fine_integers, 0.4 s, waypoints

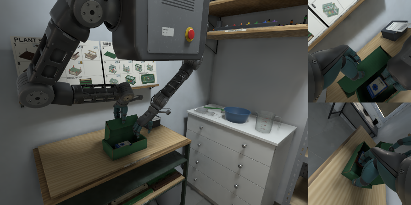R 226 -99 985, 23 -7 -97, 6 100 -6, 61, tips 15 10 124, 21 88 125, 4 83 125, -12 84 122. L 300 -2 1069, 5 -1 -100, -97 22 -5, 24, tips 15 -28 124, 21 -67 125, 4 -68 125, -12 -64 122. Base. Camera -505 443 1446, 73 -62 -29, -64 -77 2
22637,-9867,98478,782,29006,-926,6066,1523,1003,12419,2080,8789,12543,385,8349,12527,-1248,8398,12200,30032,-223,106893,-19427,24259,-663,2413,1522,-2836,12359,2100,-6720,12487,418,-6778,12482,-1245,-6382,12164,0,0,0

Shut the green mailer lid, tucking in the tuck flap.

21141,-14727,101138,-212,30556,2071,2915,1519,2499,12426,2093,6970,12544,384,7004,12532,-1250,6863,12206,30152,-128,106629,-19412,24239,-626,2371,1482,-3012,12346,2102,-6615,12492,421,-6752,12495,-1247,-6374,12167,-2,-23,-5
